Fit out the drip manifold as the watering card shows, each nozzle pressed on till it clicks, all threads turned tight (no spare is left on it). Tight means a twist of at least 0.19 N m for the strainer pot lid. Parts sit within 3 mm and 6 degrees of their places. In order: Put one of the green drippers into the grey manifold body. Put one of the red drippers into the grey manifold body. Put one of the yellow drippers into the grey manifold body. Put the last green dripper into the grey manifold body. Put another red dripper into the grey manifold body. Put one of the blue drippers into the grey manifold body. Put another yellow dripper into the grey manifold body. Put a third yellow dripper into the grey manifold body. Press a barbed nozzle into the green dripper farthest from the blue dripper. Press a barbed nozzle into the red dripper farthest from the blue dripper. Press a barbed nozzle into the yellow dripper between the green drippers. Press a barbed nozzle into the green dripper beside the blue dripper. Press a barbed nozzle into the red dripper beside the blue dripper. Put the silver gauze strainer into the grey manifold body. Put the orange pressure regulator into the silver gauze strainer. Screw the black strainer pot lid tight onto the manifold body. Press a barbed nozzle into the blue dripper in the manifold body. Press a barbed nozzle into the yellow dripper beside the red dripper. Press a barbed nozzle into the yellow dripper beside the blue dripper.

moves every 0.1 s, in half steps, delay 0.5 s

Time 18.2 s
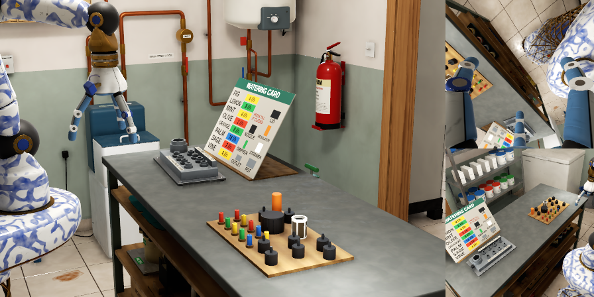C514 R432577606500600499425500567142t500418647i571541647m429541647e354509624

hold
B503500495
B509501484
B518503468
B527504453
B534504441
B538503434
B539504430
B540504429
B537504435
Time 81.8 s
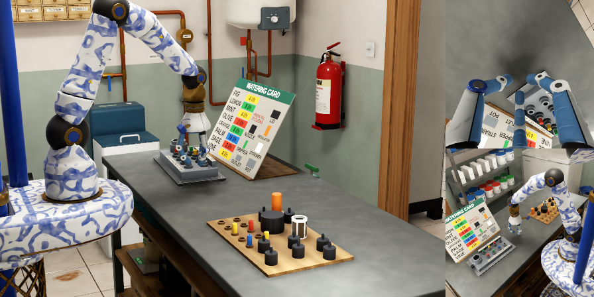C514 R478626713500600501440499580028t500478647i519511647m481511646e425512676

R535512375
R535512375
R537512374
R536512377
R535514381e538522466
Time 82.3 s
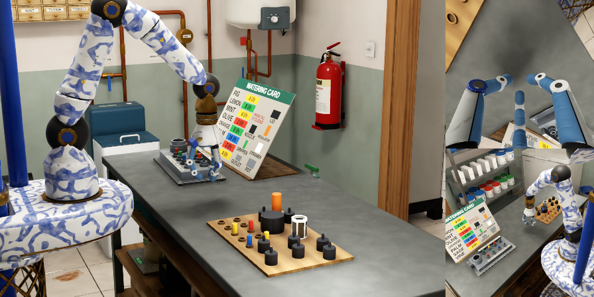C514 R488628680500600501439499579028t500478647i519511647m481511646e428512666

R532514389
R527514404
R523514422
R516514447
R509512469
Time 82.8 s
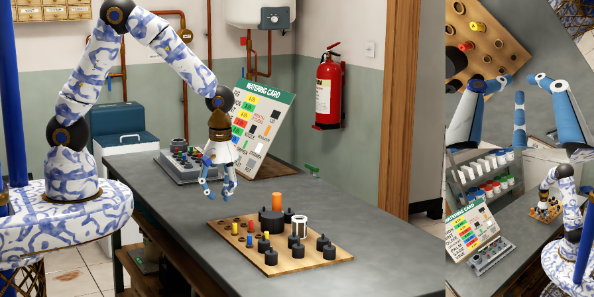C514 R497631646500600501439499579028t500478647i519511647m481511646e437516656

R503506486
R501502497
hold
hold
R503510501t500503500i497498500m502499500
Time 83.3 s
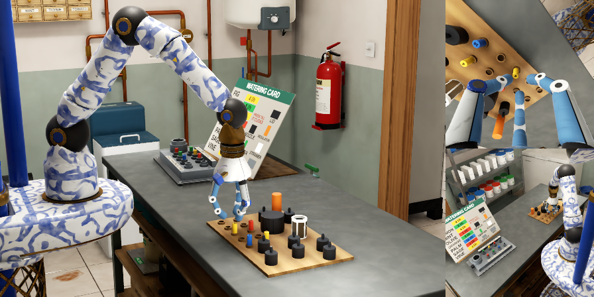C514 R502635626499600501439499579028t500478647i519511647m481511646e443521649

R503520501t500505500i495497500m504498500
R502520499t500505500
R500516500t500505500i495497500m504498500
R500510500t500505500i495497500m504497500
Rt500505500i495497500m504497500
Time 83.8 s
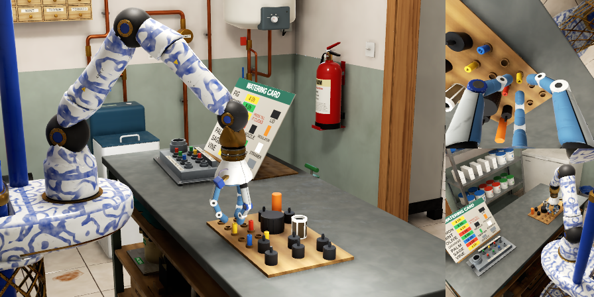C514 R503636625500600500439500579028t500478647i519511647m481511646e444522648

Rt500505500i495497499m504497500
R500496500t500505500i494497499m504498500
R500486500t500501499i498499499m502499499
R498476505t500504497i494496496m506497496
R495470530t500507496i490494494m510494494
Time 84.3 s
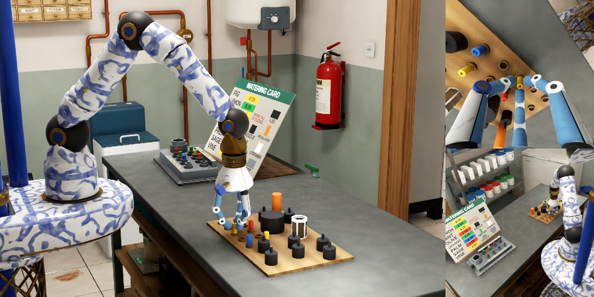C514 R503640625500600500439500579014t500486647i512507647m486508647e446524647

R490470557500498500500t500508496i488493493m511494494
R486474589t500508496
R479478611i489494494
R478482625501498502500
R477484629
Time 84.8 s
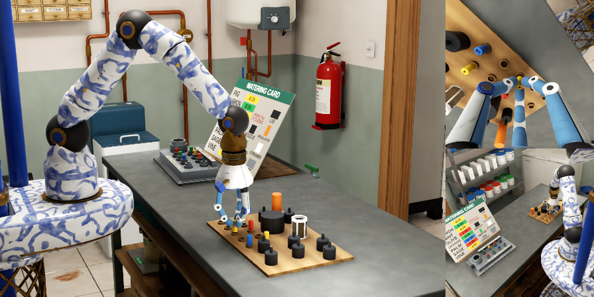C514 R503637626500600500439500579008t500488646i510505647m488507646e444522649

R477486627501498502500
R476488630
R477488629501498502500
R477490629
R477490629502498499500
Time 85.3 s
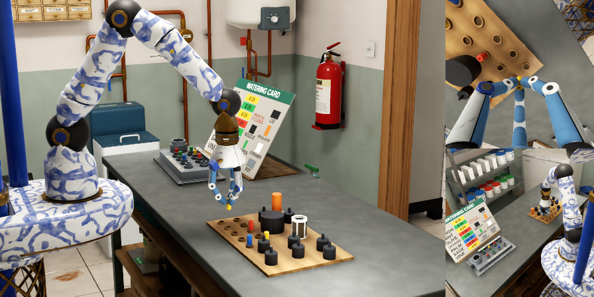C514 R498631652500600500438500578007t500489646i509505646m489506646e435515661

R476490630502498499500
R476492630
R478494631503498501500
R476494632501496502500e504516554
R476494630e504518559
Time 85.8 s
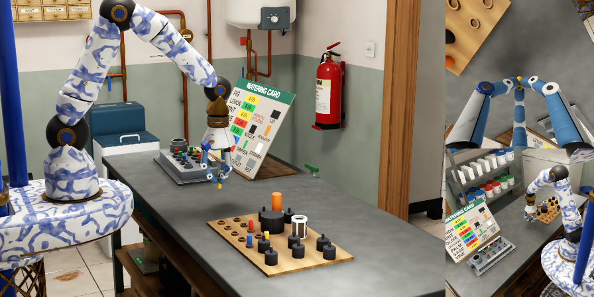C514 R493628683500600499437500578007t500489646i509505646m489506646e432514670

R476496625
R480496619502498499500
R482498603
R484502581
R488506556
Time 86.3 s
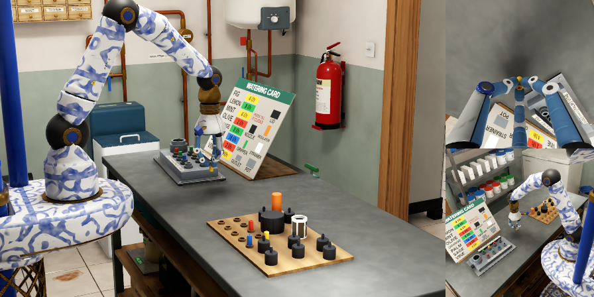C514 R486626722500600499435500576007t500489646i509505646m489506646e432517685

R493508533
R498504516
hold
hold
R501500497
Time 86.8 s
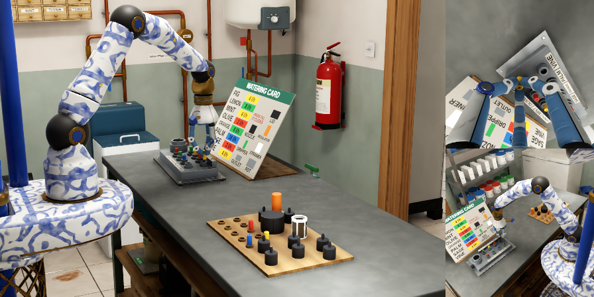C514 R482625749500600499434501576007t500489646i509505646m489506646e434523697

hold
hold
hold
R502500499
hold
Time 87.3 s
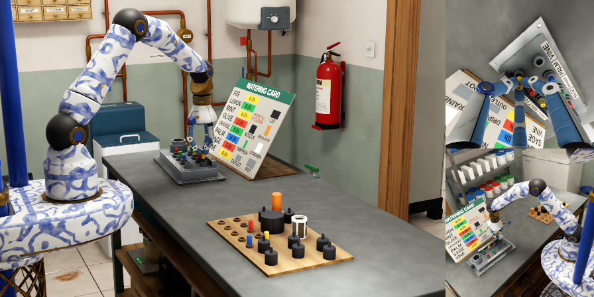C514 R481626752500600500434500576007t500489646i509505646m489506646e434524698

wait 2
R499502498
R499506498
R500510500
R500512500
R500512500
R499510498
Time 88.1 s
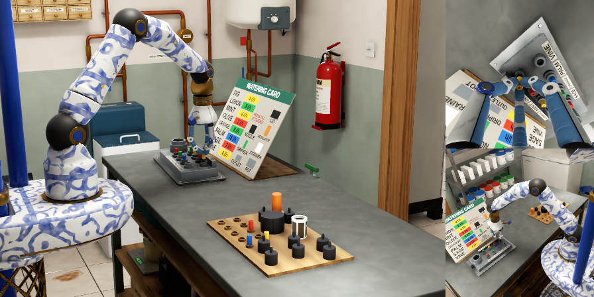C514 R481627752500600500434500575007t500489646i509505646m489506646e434524698

R500510500
R500512500
R500512500
hold
R500502500
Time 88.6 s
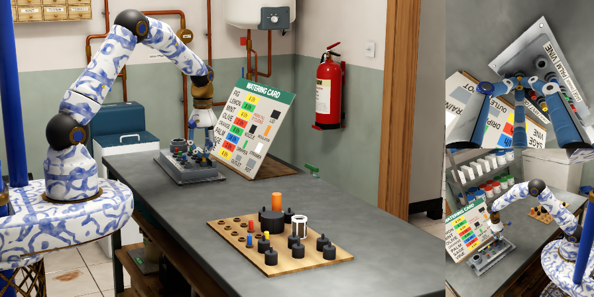C514 R481629752500600500434500575007t500489646i509505646m489506646e435525699

hold
hold
R500500500t500507497i491494495m509494495
R499502498t500503499i496497498m504497498
Rt500499500i500501500m500501500
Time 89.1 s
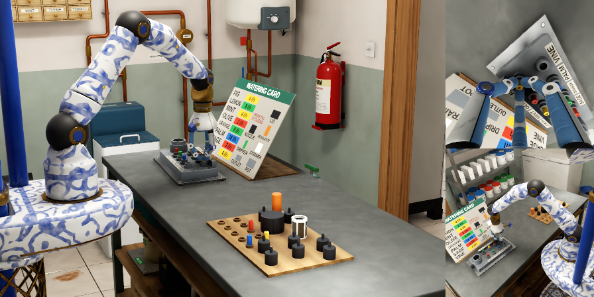C514 R481632752500600500434500575007t500489646i509505646m489506646e436526700

R500500500i501501500m499501500
Rt500498500i502501500m499501500
Rt500498500m498501500
Rt500496500i503502500m497502500
R500498500t500492500i509505500m493504500
R500488500i508505500m495503500
R501474497t500495500
